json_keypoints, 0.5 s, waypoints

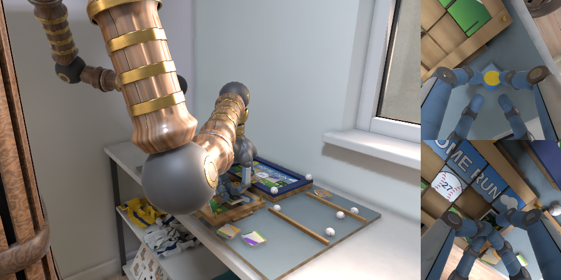R 464 -102 70, 1 -1 -100, 0 -100 1, 0, tips 0 -11 170, 26 -1 178, 0 4 166, -25 0 178. L 456 207 64, 1 1 -100, -99 -14 -1, 43, tips 0 32 179, 31 0 179, 0 -31 179, -31 0 179. Base. Camera -50 -713 488, 55 78 -31, 82 -58 0
{"right": {"points": [463.2, -101.0, 189.9, 464.2, -91.7, 69.8, 464.2, -111.7, 70.0], "thumb": [0.0, -10.6, 169.7], "index": [25.6, -0.8, 177.9], "middle": [0.2, 4.1, 166.1], "ring": [-25.0, 0.3, 177.8]}, "left": {"points": [454.9, 206.1, 183.5, 425.1, 202.4, 63.1, 487.3, 211.3, 63.9], "thumb": [0.0, 31.6, 179.1], "index": [31.5, 0.0, 179.0], "middle": [-0.3, -30.9, 179.2], "ring": [-31.2, 0.1, 179.3]}, "base": [0.0, 0.0, 0.000]}

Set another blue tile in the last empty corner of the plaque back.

{"right": {"points": [461.7, -100.1, 182.1, 461.8, -82.9, 62.0, 462.0, -118.0, 62.1], "thumb": [0.0, -16.0, 173.1], "index": [10.6, -0.4, 169.9], "middle": [0.2, 11.3, 170.7], "ring": [-10.1, -0.4, 169.9]}, "left": {"points": [455.0, 206.3, 183.5, 425.2, 202.6, 63.1, 487.5, 211.5, 63.9], "thumb": [0.0, 31.0, 179.0], "index": [31.6, 0.0, 179.4], "middle": [-0.3, -31.0, 179.2], "ring": [-31.3, 0.1, 179.3]}}
